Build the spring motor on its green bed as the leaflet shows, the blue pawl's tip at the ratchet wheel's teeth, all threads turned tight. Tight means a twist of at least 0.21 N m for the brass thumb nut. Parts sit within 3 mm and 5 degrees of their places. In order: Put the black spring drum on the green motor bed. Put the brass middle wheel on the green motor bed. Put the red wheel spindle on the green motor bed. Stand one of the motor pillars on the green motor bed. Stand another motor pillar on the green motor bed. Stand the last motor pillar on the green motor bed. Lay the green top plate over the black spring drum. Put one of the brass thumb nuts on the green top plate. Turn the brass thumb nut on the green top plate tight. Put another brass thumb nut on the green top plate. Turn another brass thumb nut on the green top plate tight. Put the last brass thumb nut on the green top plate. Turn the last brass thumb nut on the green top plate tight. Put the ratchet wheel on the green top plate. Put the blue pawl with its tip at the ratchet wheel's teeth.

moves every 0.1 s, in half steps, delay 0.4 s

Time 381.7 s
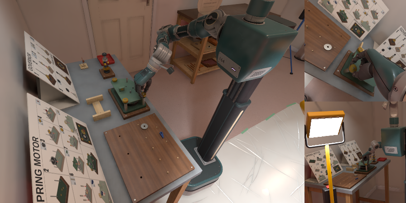C544 R498646409501600500414501448007t505531625i526561626m507545570r490543561l478541555e529608503

Rt505500500i497501500
Rt503498500i498503500
Rt502496500i499505500
Rt499497500i501504500
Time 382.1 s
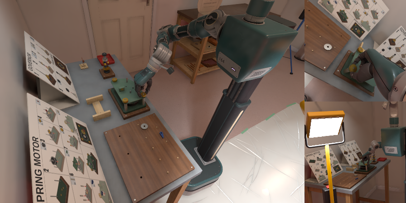C544 R498646409501600500414501448012t514527625i518564626m507545570r490543561l478541555e529608503

R501500499t491499500i507502500
Rt485503500i514497500
Rt483507500i516493500
Rt489508499i510491499
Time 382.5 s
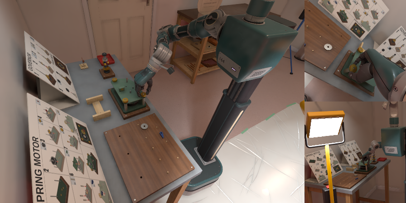C544 R498646408501600500415501448017t518524625i515568626m507545570r490543561l478541555e529608503

Rt499510499i502490498
Rt507513499i494487497
Rt511514498i492486496
Rt512508499i493490497
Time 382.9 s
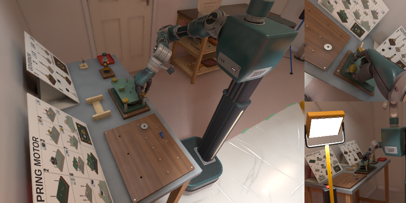C544 R498646408501600500414501448013t501527625i530565626m507545570r490543561l478541555e529608503

Rt512508499
Rt512508498i493490496
Rt512510498i493490496
Rt513511497i493490496
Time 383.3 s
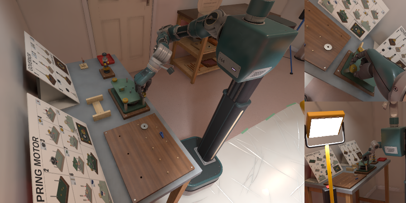C544 R498646408501600500414501448002t501534624i530558625m507545570r490543561l478541555e529608503

Rt513512496i493489495
Rt513513495i494488495
Ri495487495
Rt509515496
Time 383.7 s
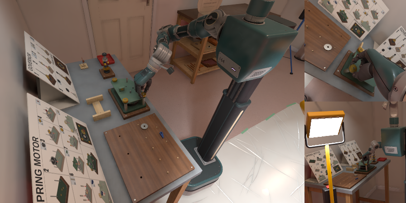C544 R498646408501600500415501448008t506530625i525561626m507545570r490543561l478541555e529608503

Rt503499500i497502500
Rt502496500i499505500
Rt500496500i499505500
Rt495498500i505503500
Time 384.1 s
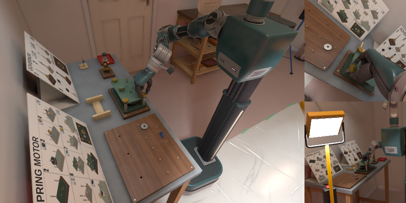C544 R498646409501600500414501448012t515527624i517563626m507545570r490543561l478541555e529608503

Rt487501500i511499500
Rt483506500i516495500
Rt486508500i514493500
Rt495510499i506491499
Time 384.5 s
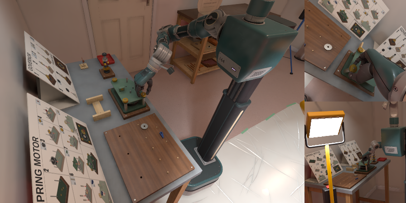C544 R498646408501600500415501448018t517523625i515568626m507545570r490543561l478541555e529608503

Rt505512499i497488498
Rt511514498i492486496
Rt512509499
Ri493490497
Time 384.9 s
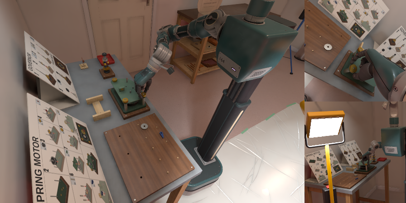C544 R498646408501600500414501448012t501527625i531564626m507545570r490543561l478541555e529608503

Rt512508499
Rt512509498i492490496
Rt512510497i492490495
Rt513511496i492489495
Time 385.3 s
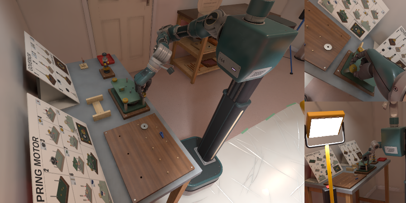C544 R498646409501600500414501448003t502533624i530558625m507545570r490543561l478541555e529608503

Rt513513496i494488495
Rt512514496i495487496
hold
Rt504500499i497501500
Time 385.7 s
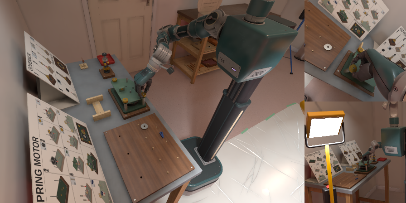C544 R498646408501600500415501448008t506530625i525561626m507545570r490543561l478541555e529608503

Rt502497499i499504500
Rt501496499i499505499
Rt498497500i502504500
Rt491500500i509501500
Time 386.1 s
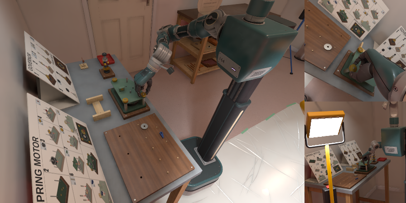C544 R498646409501600500414501448012t516527625i516564626m507545570r490543561l478541555e529608503

Rt484504500i514496500
Rt483508500i515493500
Rt491509500i509492500
Rt501511500i500490499
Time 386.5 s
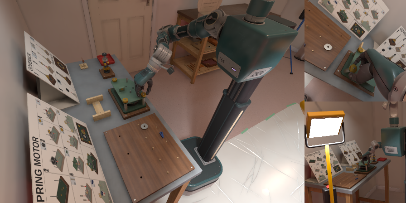C544 R498646408501600500415501448018t517523624i515568625m507545570r490543561l478541555e529608503

Rt509514499i493486497
Rt511513498i492486495
Rt512508499i494490496
Ri494490496
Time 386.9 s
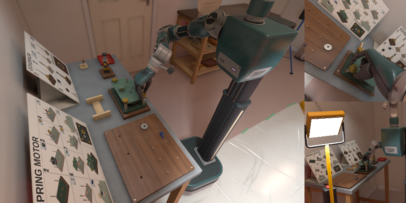C544 R498646408501600500414501448008t499531625i532562626m507545570r490543561l478541555e529608503

Rt513508498i493490496
Rt512509497i492490495
Rt513511496i492490495
Rt513512496i493489495
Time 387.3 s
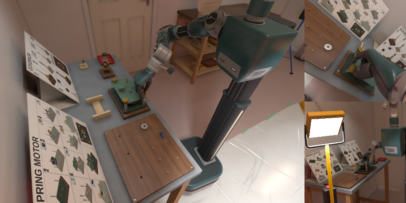C544 R498646409501600500414501448004t503533625i529558626m507545570r490543561l478541555e529608503

Rt512514496i495488496
Rt510515496i496487496
Rt508516495
Rt503498499i497502500
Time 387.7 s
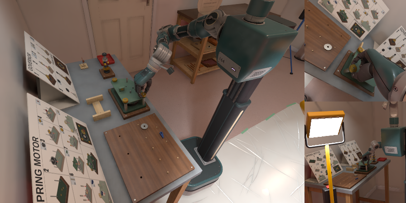C544 R498646409501600500415501448010t509528625i522563626m507545570r490543561l478541555e529608503

Rt502495499i499505500
Rt500496500i501505500
Rt493498500i506503500
Rt486502500i513498500
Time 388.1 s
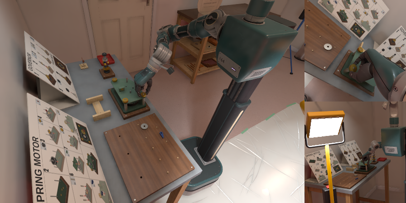C544 R498646409501600500414501448012t517527625i515564626m507545570r490543561l478541555e529608503

R503500500t483507500i516494500
Rt488509500i512492500
Rt497510500i503491499
Rt506513499i495487497
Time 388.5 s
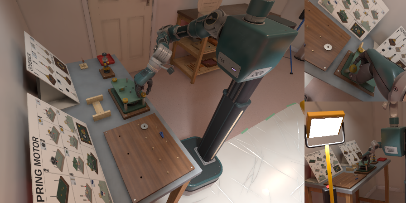C544 R498646408501600500415501448019t514523624i518569626m507545570r490543561l478541555e529608503

Rt511514498i492486496
Rt512508499i494489497
Ri494490497
Rt512508499i493490496
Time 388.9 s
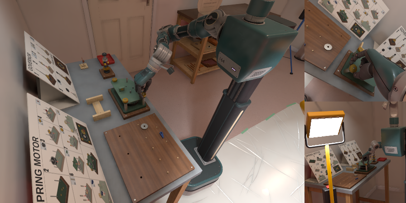C544 R498646409501600500414501448005t500532624i531560626m507545570r490543561l478541555e529608503

Rt512509498i492490496
Rt513510497i492490495
Rt513511496i492489495
Rt512513496i493488495
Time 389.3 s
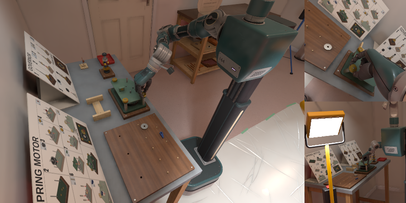C544 R498646409501600500414501448004t504532625i529559626m507545570r490543561l478541555e529608503

Rt511514495
Ri498486496
Rt504500499i498501500
Rt502497500i498504500
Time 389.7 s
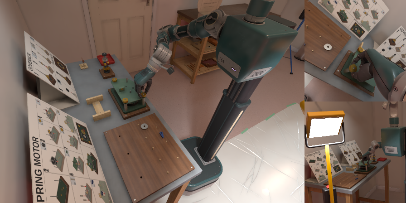C544 R498646409501600500415501448010t509529625i522563626m507545570r490543561l478541555e529608503

Rt502496500i499505500
Rt497497500i503504500
Rt489500500i510500500
Rt483505500i515495500
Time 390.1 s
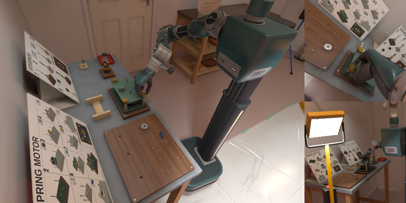C544 R498646409501600500415501448014t516526624i515565626m507545570r490543561l478541555e529608503

Rt484508500i515492500
Rt493509499i508491499
Rt503511499i498489498
Rt510514498i492486496
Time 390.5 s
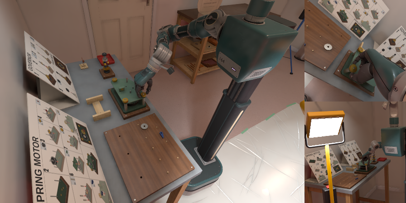C544 R498646409501600500414501448018t510524625i521568626m507545570r490543561l478541555e529608503

Rt512509500
Rt512508500
Rt512508499i493490496
Rt512509498
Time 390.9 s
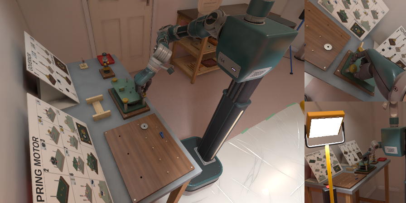C544 R498646409501600500414501448003t501534624i531558625m507545570r490543561l478541555e529608503

Rt513509497i492490495
Rt513511496i492489495
Rt513512496i492489495
Rt512513496i494487496
